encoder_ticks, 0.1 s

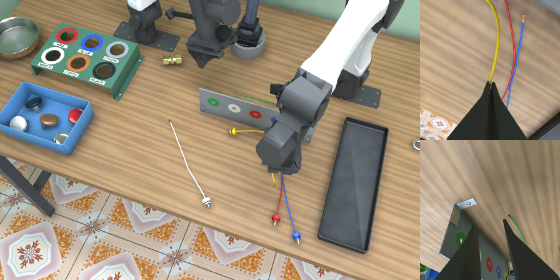R joints 66 -11 118 54 91 -10, 175 -70 102, 15 27 -95, -97 25 -8, 30. L joints 17 14 97 63 86 34, 357 168 84, 8 -10 -99, -27 96 -12, 2. Camera 831 192 911, -47 -18 -87, -34 94 -1
2800,1927,3394,2666,3087,1932,30,2246,2208,3153,2762,3025,2431,2

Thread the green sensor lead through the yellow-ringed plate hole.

2800,1927,3394,2666,3087,1932,30,2289,2187,3126,2761,3027,2491,1
